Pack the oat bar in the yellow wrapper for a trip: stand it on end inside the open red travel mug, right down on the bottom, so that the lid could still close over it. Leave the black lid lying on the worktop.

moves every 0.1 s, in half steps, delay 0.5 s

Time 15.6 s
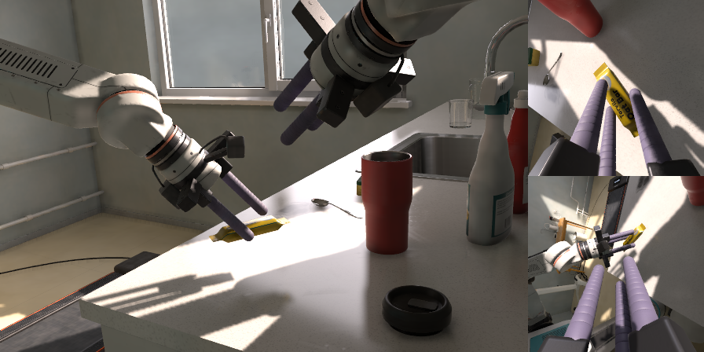C515 R510527412454559566588520543035e446457354 L496570446563575517491529405040e362492433

R495510532500490504500e531538514 L492458482498522476500
R496508530500490504500 L491458481497522477500
R495506525499492502500 L491456481495524476500
R496504519499494502500 L491458483498522476500
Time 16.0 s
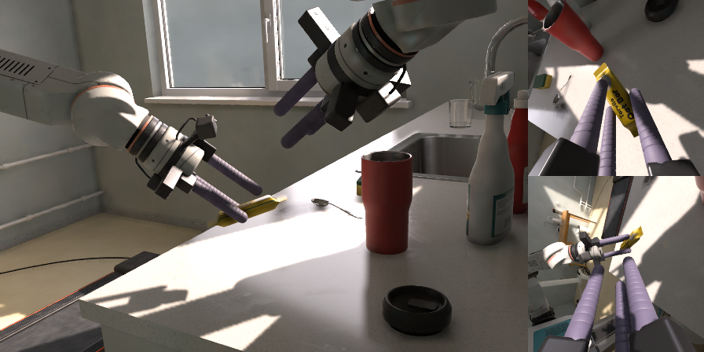C515 R510529418447558562584524549035e452460354 L495562443578563504481530406040e352494441

R494502518501494503500 L490462485497520477500
R497502512 L492470486498516483500
R498502508500498500500 L493480491498510487500
R496500502500498500500 L494488494
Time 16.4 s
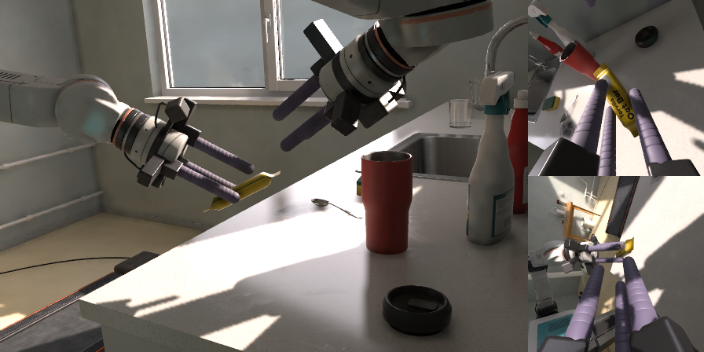C515 R510532425440556557578527556035e458467356 L494552439587548489471532410040e342504448

L496494495
hold
hold
hold
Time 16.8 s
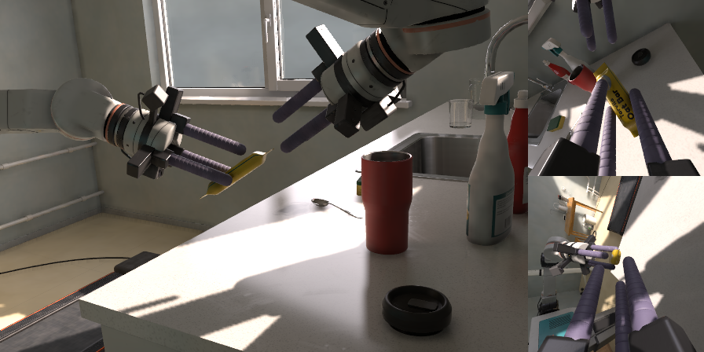C515 R509533429437555554576528559035e461470356 L493545437591535476464536414040e336521452

hold
R494496499
hold
R494496499
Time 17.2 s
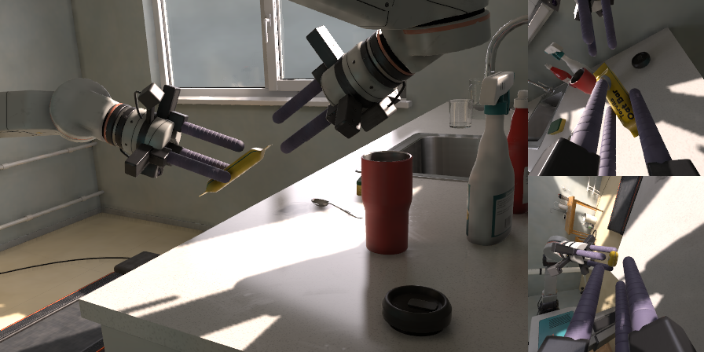C515 R509533429437555554575529559035e462471357 L492545436591533475464536414040e335523452

hold
hold
hold
R489506507498500499500
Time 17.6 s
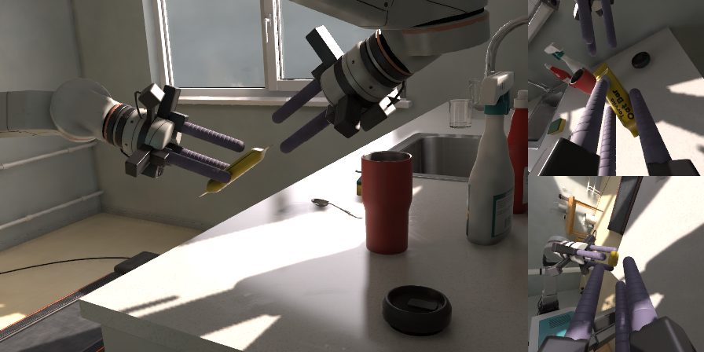C515 R509533429437555554575529559035e462471357 L492545436591533475464536414040e336523452

R480516518
R472520523499500497500
R473520521e481516528
R475516518e485518526
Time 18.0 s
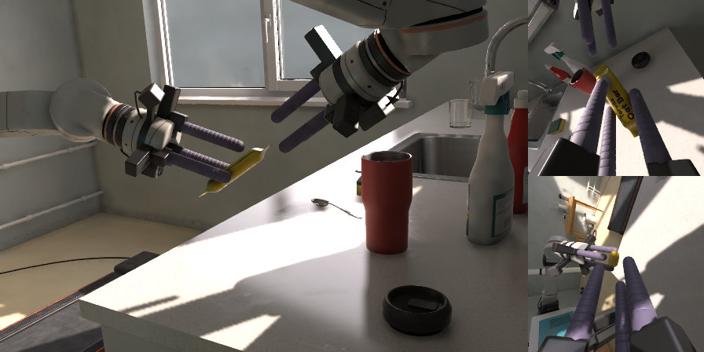C515 R509533429437555554575529559035e461470357 L492545436591533475464536414040e336523452

R480512514498502499500e491512516
R487508506
R493502500500500500500
R496498500
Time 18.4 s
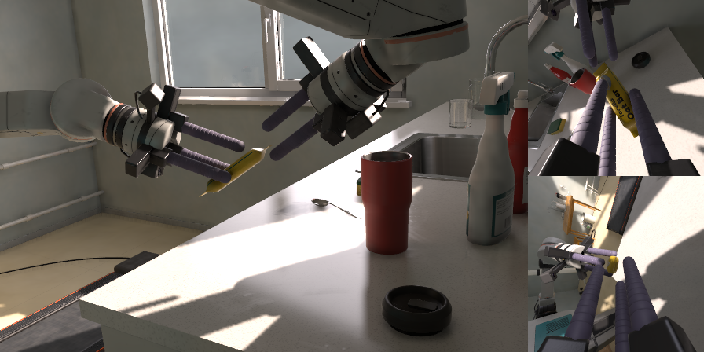C515 R505537433437557553576528559035e459471359 L492545436591533475464536414040e336523452

hold
hold
R497498498500500500473
hold
